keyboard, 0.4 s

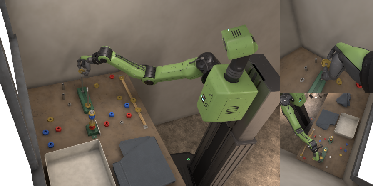R -207 1120 1171, -32 92 -22, -56 0 83, 18, tips 16 23 107, 17 69 108, 6 45 65, -10 42 58. Base. Camera 2109, 8 73 68, 99 -11 0

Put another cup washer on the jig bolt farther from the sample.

> f23 q1 x15
